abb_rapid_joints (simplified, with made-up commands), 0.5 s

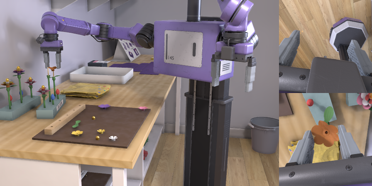R joints 145 89 46 94 47 126 -72, 430 -541 192, 0 0 -100, 53 -85 0, 47. L joints 155 -13 -36 103 49 -77 -21, 455 402 254, 0 0 -100, 0 -100 0, 94. Torso joints 713. Base. Camera 1353 845 484, -72 -64 -26, -67 74 0
T_ROB_R: MoveAbsJ [144.8,89.4,46.3,93.6,46.8,126.1,-72.4], v10, fine, tool0;
T_ROB_R: g_MoveTo 46.8;
T_ROB_L: MoveAbsJ [154.9,-12.9,-36.4,102.9,48.9,-77.4,-20.6], v10, fine, tool0;
T_ROB_L: g_MoveTo 94.0;
Set_torso [712.7];
Set_base [0.0,0.0,0.0];

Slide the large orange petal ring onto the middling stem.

T_ROB_R: MoveAbsJ [144.6,90.2,46.0,94.2,46.7,125.4,-71.9], v20, fine, tool0;
T_ROB_R: g_MoveTo 46.6;
